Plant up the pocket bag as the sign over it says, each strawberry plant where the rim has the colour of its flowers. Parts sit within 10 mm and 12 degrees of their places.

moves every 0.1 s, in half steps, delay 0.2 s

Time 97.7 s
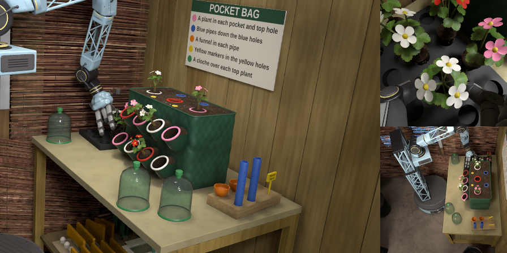C516 R434656767557582492486500401008t500482658i530625657m500513661r470623659e416494732

Ri500494505r500491507
Ri500496503r500493505
Rr500494504
R498496499i500498501
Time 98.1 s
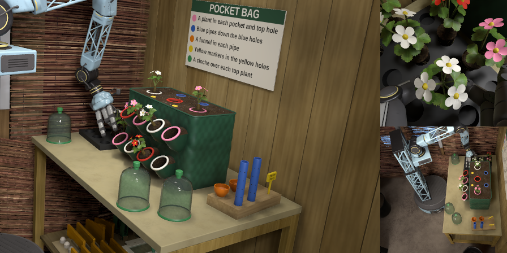C516 R434657767557582492486500401007t500482658i530610669m500513659r470614666e416494732

R498482499r500495503e503488491
R498466499r500495503
R491454490i500497502r500495503
R478450478i500496503r500496502
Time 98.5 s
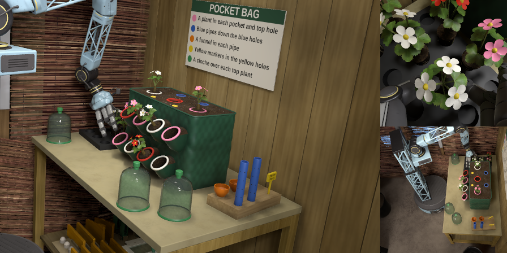C516 R434655767557582492486500401007t500482658i530608670m500512660r470608670e417493731

R464454447
R460462416i500500499r500497501
R468478387i500503498r500497501
R482490371r500496502e523478459
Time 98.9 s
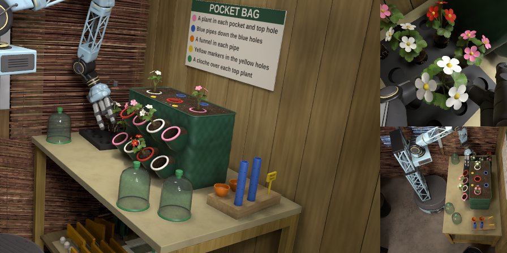C516 R430646762557582492486500401007t500482658i530605672m500512660r470602673e415483728

R495500363r500496502e536490453
R504502362e541498449
R510506362
R518510364
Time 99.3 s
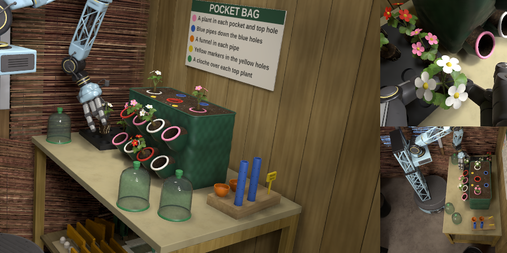C516 R425643737557582493486501401007t500482658i530605672m500512660r470598675e418478720

R532516367r500498500
R544522374
R558528383
R568530397
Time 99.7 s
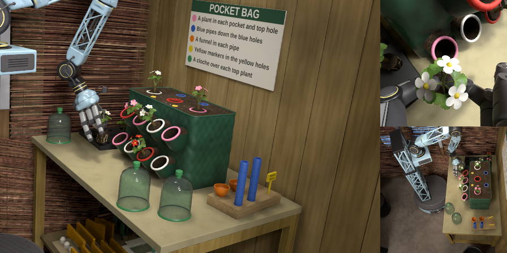C516 R428645710557582493486500401007t500482658i530605672m500512660r470595676e429480707

R564526414501498498500
R554520430501494496500
R549514439506484489500
R546512442510474484500
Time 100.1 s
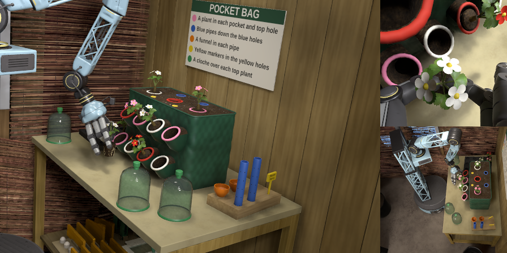C516 R440651688557582493487500401007t500482658i530605672m500512660r470594676e440485690

R535510442512466479500
R526504450513460475500
R515500450512458472500
R503496444511458468500e537590432
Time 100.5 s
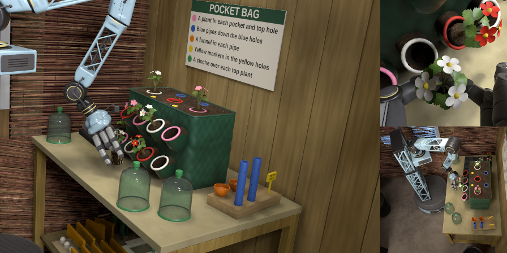C516 R449653678563578504500505400007t500482658i530605672m500512660r470594676e448493674

R495486435511458468500e528592444
R494468428509460467500
R501448420507464468500
R508432416504470472500
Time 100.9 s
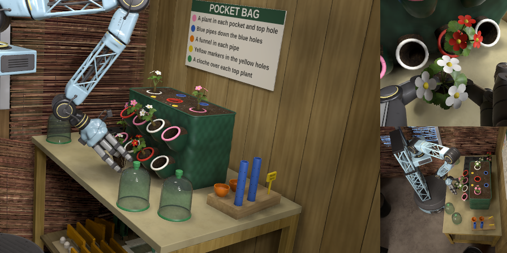C516 R451652665572561532533510406007t500482658i530606672m500512660r470594676e455509661

R523426421502474475500e495476430
R544432435504478478500e488450419
R565448449502482482500e481442415
R587472465502484484500e486456444
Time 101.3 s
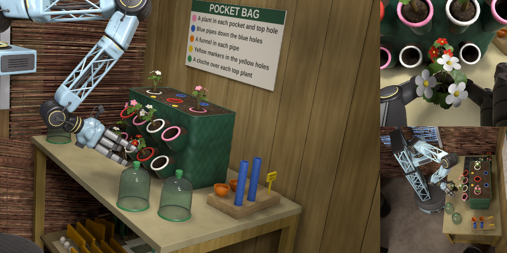C516 R452640650573547550555503416007t500482658i530606672m500512660r470594676e456510648

R600490480500488487500e492482480
R601508497500490489500
R585512505499494491500
R558512510500496494500
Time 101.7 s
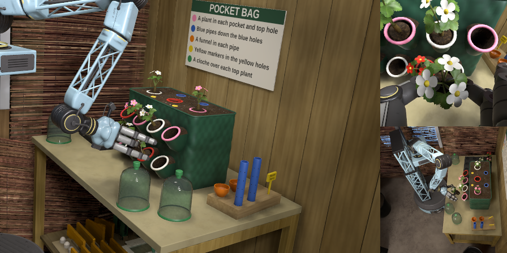C516 R468633642572538559564498423007t500482658i530606672m500512660r470594676e453502636

R535506508
R515504505
hold
R497500501
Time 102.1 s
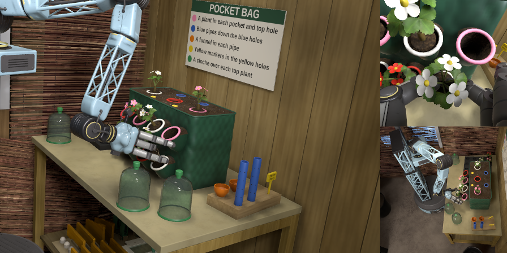C516 R481635643571535562567495426007t500482658i530606672m500512660r470594676e453503638

hold
hold
R503506503501500496500
R505512504503500492500
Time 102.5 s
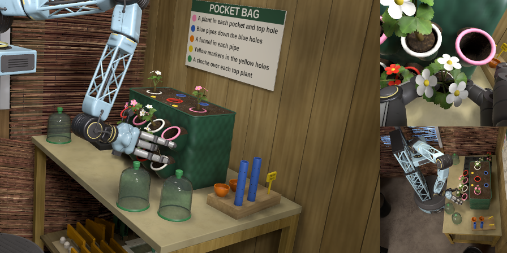C516 R482635643571535561567495426007t500482658i530606672m500512660r470594676e453503638

R508520507503500492500
R510522508
R515526512
R518532515
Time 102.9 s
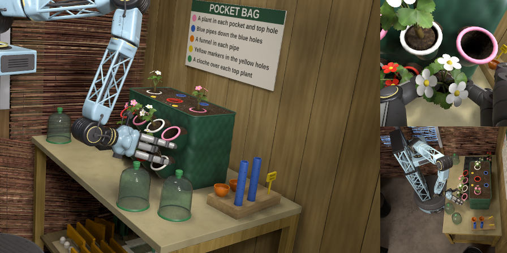C516 R483637644572531562567493426007t500482658i530606672m500512660r470594676e454507637

R521542518
R525544519t500503499i500502499m500496498e508542513
R520538516500502500500t500501500i500501500m500499500
R514526514t500499500m500501500
